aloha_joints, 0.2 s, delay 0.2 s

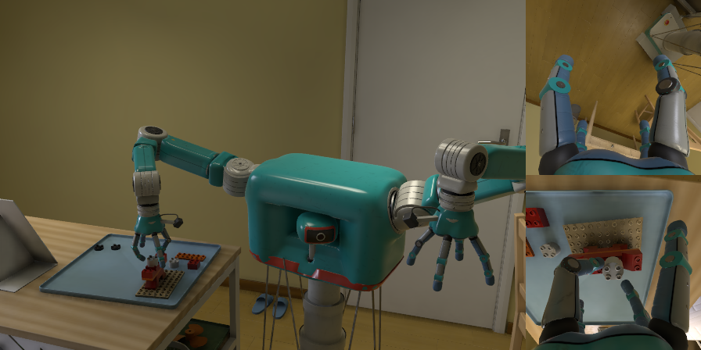R joints 76 100 -73 130 102 -79 72, 333 -383 105, 0 1 -100, 90 -44 0, 38, tips 0 -26 122, 87 0 116, 0 25 123, -81 0 119. L joints 145 93 -124 96 -60 101 -67, 386 447 309, 0 0 -100, 0 -100 0, 126, tips 0 73 123, 73 0 123, 0 -73 123, -73 0 123. Torso joints 401. Base. Camera 1367 673 779, -80 -53 -29, -55 84 0
[2.535, 1.626, -2.160, 1.677, -1.045, 1.756, -1.168, 1.00, 0.000, 0.073, 0.123, 0.073, 0.000, 0.123, 0.000, -0.073, 0.123, -0.073, 0.000, 0.123, 1.333, 1.753, -1.266, 2.275, 1.777, -1.386, 1.265, 0.30, 0.000, -0.026, 0.122, 0.087, 0.000, 0.116, 0.000, 0.025, 0.123, -0.081, 0.000, 0.119, 0.401, 0.000, 0.000, 0.000]

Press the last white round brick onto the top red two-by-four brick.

[2.534, 1.625, -2.160, 1.677, -1.045, 1.755, -1.168, 1.00, 0.000, 0.073, 0.123, 0.073, 0.000, 0.123, 0.000, -0.073, 0.123, -0.073, 0.000, 0.123, 1.361, 1.764, -1.239, 2.266, 1.819, -1.428, 1.255, 0.33, 0.000, -0.029, 0.122, 0.096, 0.000, 0.109, 0.000, 0.028, 0.123, -0.095, 0.000, 0.109, 0.401, 0.000, 0.000, 0.000]
